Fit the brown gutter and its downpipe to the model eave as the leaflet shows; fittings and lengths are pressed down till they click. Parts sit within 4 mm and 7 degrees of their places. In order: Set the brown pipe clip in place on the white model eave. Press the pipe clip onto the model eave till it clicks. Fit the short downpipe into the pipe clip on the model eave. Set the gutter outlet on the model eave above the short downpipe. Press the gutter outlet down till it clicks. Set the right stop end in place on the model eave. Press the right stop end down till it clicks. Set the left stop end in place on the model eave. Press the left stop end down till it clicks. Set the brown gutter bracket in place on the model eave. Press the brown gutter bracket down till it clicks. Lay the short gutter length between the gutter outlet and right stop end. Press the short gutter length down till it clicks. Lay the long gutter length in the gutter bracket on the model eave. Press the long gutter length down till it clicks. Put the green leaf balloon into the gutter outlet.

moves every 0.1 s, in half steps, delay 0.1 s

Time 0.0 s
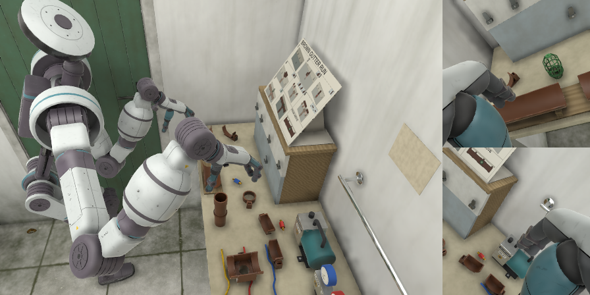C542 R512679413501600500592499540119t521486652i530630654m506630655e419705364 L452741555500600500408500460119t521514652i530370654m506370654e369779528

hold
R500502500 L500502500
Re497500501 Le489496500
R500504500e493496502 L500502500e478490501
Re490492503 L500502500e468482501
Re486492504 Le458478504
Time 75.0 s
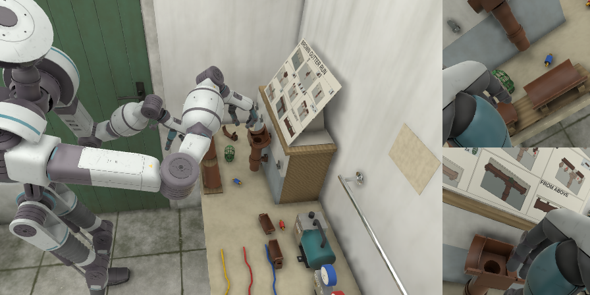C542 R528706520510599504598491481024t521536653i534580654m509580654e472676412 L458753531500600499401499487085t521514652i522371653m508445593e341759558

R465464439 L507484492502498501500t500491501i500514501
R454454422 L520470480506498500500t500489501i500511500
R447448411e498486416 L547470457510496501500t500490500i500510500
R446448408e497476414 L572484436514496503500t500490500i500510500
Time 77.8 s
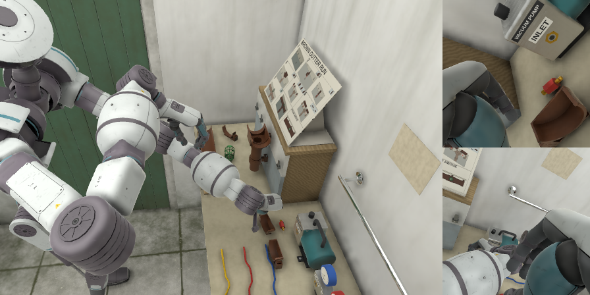C542 R480666442510599504598491482024t521536653i534580654m509580654e446629330 L550771454485588545405500470030t521476653i522408654m508445593e444707495

hold
hold
hold
L501504498
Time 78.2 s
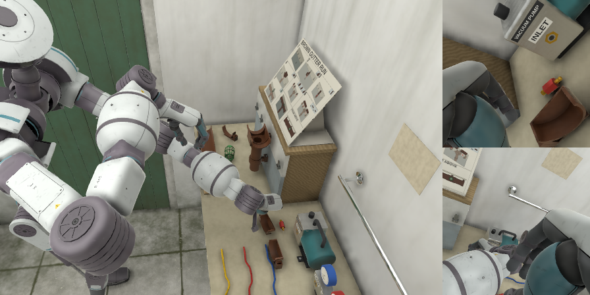C542 R480666441510599504598491482024t521536653i534580654m509580654e446629330 L550771453486588545405500470030t521476653i522408654m508445593e444707495

R500500500
hold
hold
hold
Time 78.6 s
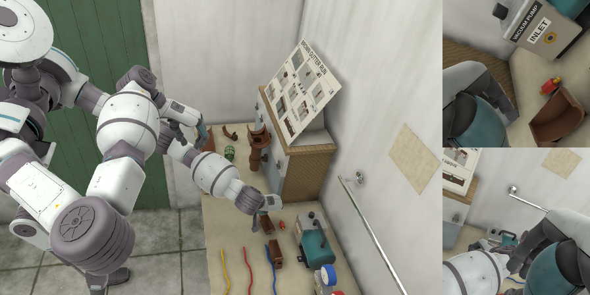C542 R480666441510599504598491482024t521536653i534580654m509580654e446629330 L550771453486588545405500470030t521476653i522408654m508445593e444707494

hold
L500514500e502496501
L500528500e504492499
L499538502e506490496
L500540500e505488493
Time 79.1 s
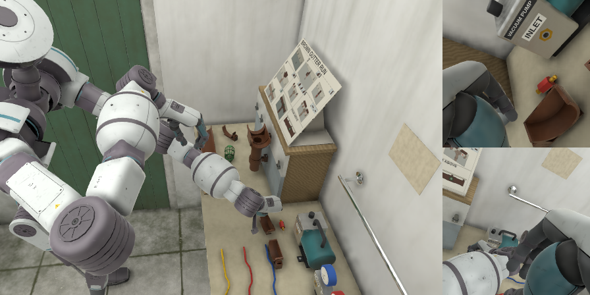C542 R480666442510599504598491482024t521536653i534580654m509580654e446629330 L550775453486588545405500470030t521476653i522408654m508445593e445706494

L500540500e503488491
L500538500e504490489
L500532500e502494488
L500526500e500496489
